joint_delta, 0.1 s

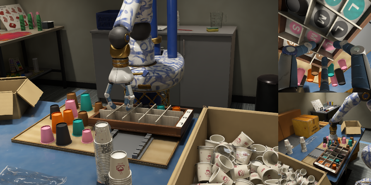R joints -25 34 -32 113 28 39 -10, 494 -9 98, 4 0 -100, 97 -24 4, 48, tips 0 -32 147, 28 16 147, -28 16 147. Torso joints 500. Base. Camera 1575 227 546, -93 -15 -34, -14 99 -4

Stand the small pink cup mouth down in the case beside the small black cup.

R570554513396500555463501t500500500i500500500m500500500 B500500500
